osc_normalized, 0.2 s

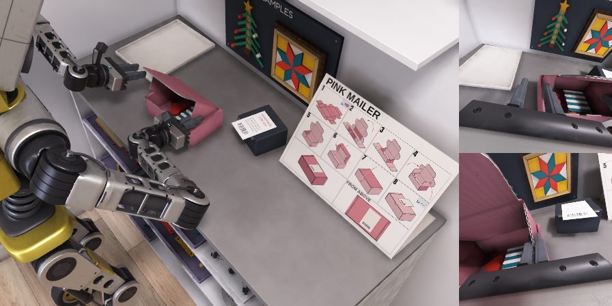R 500 -48 90, 98 6 -19, 5 -100 -4, 2. L 452 185 152, 92 1 -38, -1 -100 -5, 32. Base. Camera -37 -866 1090, 40 50 -77, 77 -64 -1

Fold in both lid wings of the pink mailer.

[0.000, 0.000, 0.000, 0.000, 0.000, 0.000, 1.00, 0.094, 0.053, 0.137, 0.239, 0.231, -0.305, 0.28, 0.000, 0.000, 0.000]
